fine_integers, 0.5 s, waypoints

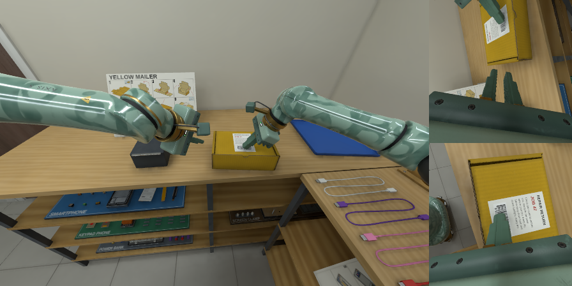R 617 -117 93, 23 45 -86, 97 -3 24, 0. L 561 41 170, 64 -42 -64, -54 35 -77, 14. Base. Head 0 37. Camera 207 -1 415, 80 0 -60, 0 -100 0
61737,-11699,9310,-20097,-20766,-7473,0,56050,4089,16977,-12103,22217,-10371,1411,0,0,0,13,6486

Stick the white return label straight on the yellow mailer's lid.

61808,-11683,10995,-20071,-20764,-7411,0,56128,4206,16901,-12121,22202,-10390,1411,13,6,3,8,6486
